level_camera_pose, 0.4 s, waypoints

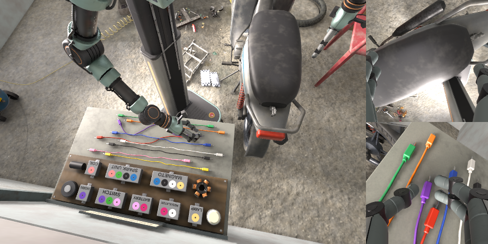R -19 817 297, 76 64 -11, 20 -39 -90, 21, tips 0 -20 146, 12 18 147, -12 18 147. L 501 623 589, 0 100 0, -65 0 -76, 126, tips 0 75 145, 12 -74 147, -12 -74 147. Base. Camera 844, -9 91 40, 100 10 0
R495704324576564489520461410021t500500500i500500500m500500500 L625656397500600500435500424126t500500500i500500500m500500500 B500500500

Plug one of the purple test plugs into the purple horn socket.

R495706324575565488520461410005t500509500i500491500m500491500
